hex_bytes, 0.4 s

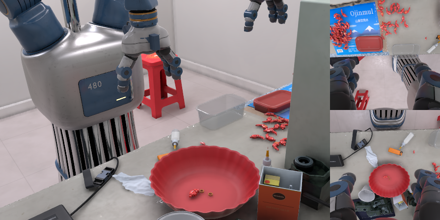R -55 269 740, 0 100 0, 85 0 52, 106, tips 0 -65 117, 15 63 118, -15 63 118. L 270 220 1010, 0 100 0, -79 0 -61, 106, tips 0 65 117, 15 -63 118, -15 -63 118. Camera 519, -3 43 90, 100 7 0

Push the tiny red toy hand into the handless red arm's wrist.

7167EE9157FB800B6258A8008967FE80075F7F580075F7F57D69F09938017F973F5B48007647FF8008A27F48008A27F4
